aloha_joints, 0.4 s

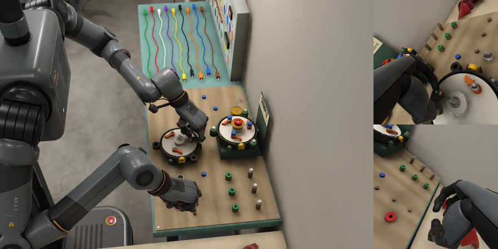R joints -17 36 -7 142 19 -80 28, 429 -279 117, 0 0 -100, 100 1 0, 4, tips 17 31 108, 25 61 109, 6 44 75, -13 40 67. L joints 23 36 -53 117 20 -67 34, 492 14 49, 0 0 -100, -83 56 0, 0, tips 17 -34 107, 25 -55 109, 6 -45 64, -14 -42 56. Torso joints 725. Base. Camera 367 -922 1148, 7 67 -74, 99 -10 1
[0.407, 0.624, -0.928, 2.050, 0.350, -1.167, 0.595, 0.00, 0.017, -0.034, 0.107, 0.025, -0.055, 0.109, 0.006, -0.045, 0.064, -0.014, -0.042, 0.056, -0.289, 0.636, -0.118, 2.473, 0.330, -1.405, 0.482, 0.04, 0.017, 0.031, 0.108, 0.025, 0.061, 0.109, 0.006, 0.044, 0.075, -0.013, 0.040, 0.067, 0.725, 0.000, 0.000, 0.000]

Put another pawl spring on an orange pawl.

[0.406, 0.625, -0.928, 2.050, 0.349, -1.167, 0.595, 0.03, 0.017, -0.031, 0.108, 0.025, -0.058, 0.109, 0.006, -0.044, 0.064, -0.013, -0.042, 0.057, -0.289, 0.636, -0.118, 2.473, 0.330, -1.405, 0.482, 0.04, 0.017, 0.032, 0.108, 0.025, 0.061, 0.109, 0.006, 0.044, 0.075, -0.013, 0.040, 0.067, 0.725, 0.000, 0.000, 0.000]
